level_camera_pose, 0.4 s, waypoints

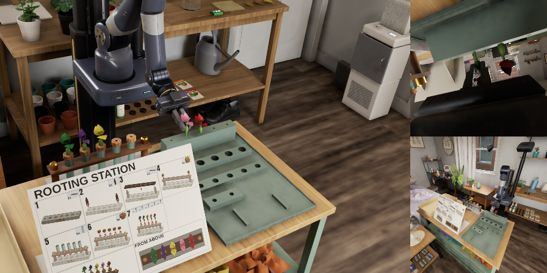R 12 912 1347, 49 38 -78, 85 0 53, 11. Base. Camera 1019, 5 58 82, 100 -8 0
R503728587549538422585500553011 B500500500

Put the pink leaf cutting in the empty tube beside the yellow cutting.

R500702586549537422585500553000
